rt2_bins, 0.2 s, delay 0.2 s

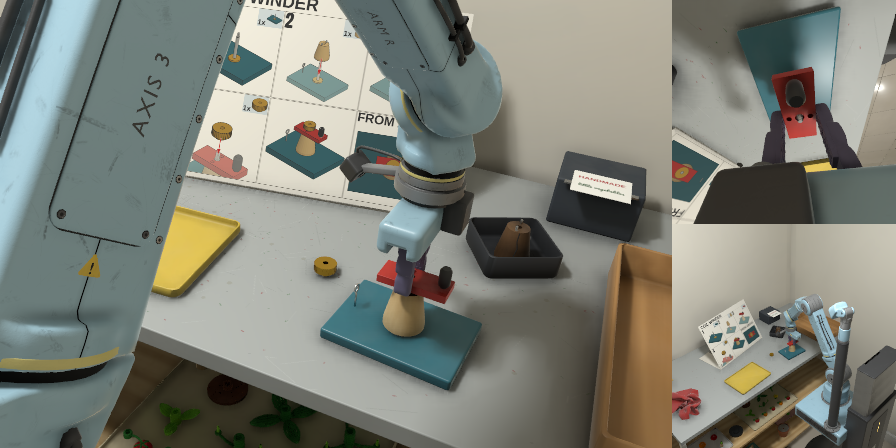R 518 -97 905, 0 0 -100, -100 5 0, 31. Base. Camera -37 -213 1287, 80 30 -52, 40 -92 7

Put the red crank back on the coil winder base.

0 128 128 123 128 128 128 251 128 128 128
